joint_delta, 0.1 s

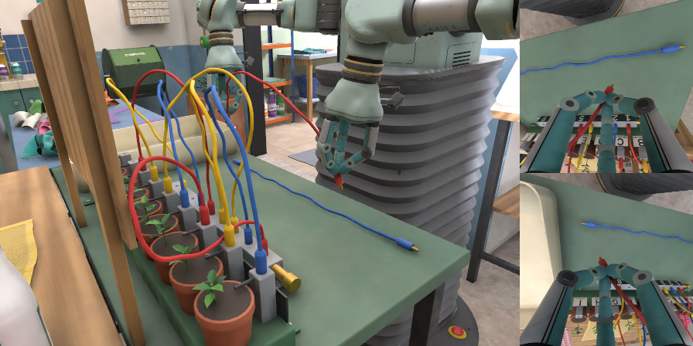R joints 96 60 -92 130 -117 95 150, 399 -229 164, 9 16 -98, 32 93 18, 2, tips 0 -8 145, 9 3 146, -9 3 146. L joints 89 46 -93 132 -127 94 168, 393 147 119, 10 -15 -98, -33 93 -18, 2, tips 0 7 145, 9 -4 146, -9 -4 147. Torso joints 329. Base. Camera 826 552 348, -51 -77 -38, -82 57 -5

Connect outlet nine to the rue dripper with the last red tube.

R453530560415582391464498t500502498i494498497m507498497 L420446600430489433545498t500497498i493503496m508503496 T503 B500500500
